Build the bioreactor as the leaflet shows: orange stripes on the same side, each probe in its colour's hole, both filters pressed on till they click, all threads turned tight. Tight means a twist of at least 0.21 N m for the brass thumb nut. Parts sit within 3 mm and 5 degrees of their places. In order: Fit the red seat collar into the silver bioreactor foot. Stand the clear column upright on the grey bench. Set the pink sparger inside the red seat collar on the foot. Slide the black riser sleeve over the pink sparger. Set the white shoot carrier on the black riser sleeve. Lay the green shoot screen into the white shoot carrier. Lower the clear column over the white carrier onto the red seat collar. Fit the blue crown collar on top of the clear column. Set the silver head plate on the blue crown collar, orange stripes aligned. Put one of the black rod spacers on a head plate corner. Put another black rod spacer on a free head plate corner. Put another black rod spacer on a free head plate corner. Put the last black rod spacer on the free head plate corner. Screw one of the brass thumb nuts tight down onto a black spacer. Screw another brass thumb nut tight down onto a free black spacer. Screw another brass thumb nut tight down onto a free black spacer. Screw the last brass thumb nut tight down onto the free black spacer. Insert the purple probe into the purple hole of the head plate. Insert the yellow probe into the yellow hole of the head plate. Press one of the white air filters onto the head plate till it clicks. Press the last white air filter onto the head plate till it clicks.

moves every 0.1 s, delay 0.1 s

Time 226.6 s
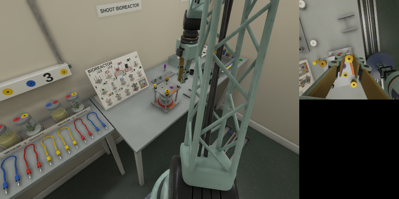C544 R549629435500600500547500412025e539458355

R493500496500464500500
R493502496500466500500
R494504496500470500500
R495505497500475500500
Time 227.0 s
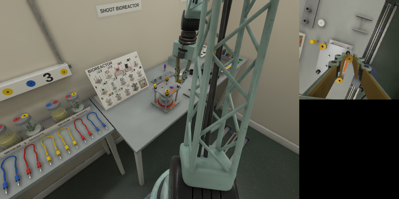C544 R546629433500600500585500447025e538458354

R497504498500485501500
hold
hold
R500500501500500500500
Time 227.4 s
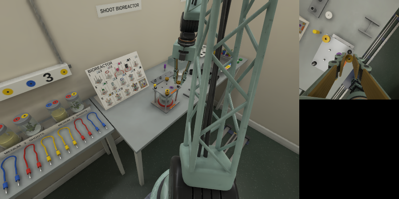C544 R545630433499600500593501464025e537458354

R501501501
R502505505
R504509509
R503512508
